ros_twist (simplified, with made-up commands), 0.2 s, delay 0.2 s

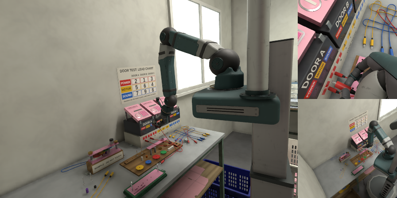R 519 -99 155, 69 41 -59, -4 -80 -60, 0, tips 18 36 106, 19 56 108, 7 45 62. Camera -76 733 527, 58 -79 -18, -81 -57 -10

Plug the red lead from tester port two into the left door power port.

twist: {linear: {x: 0.022, y: 0.075, z: -0.056}, angular: {x: 0.12, y: 0.06, z: 0.01}}
gripper: {position: 0.000}
thumb: {thumb_x: 0.000, thumb_y: 0.000, thumb_z: 0.000}
index: {index_x: 0.000, index_y: 0.000, index_z: 0.000}
middle: {middle_x: 0.000, middle_y: 0.000, middle_z: 0.000}
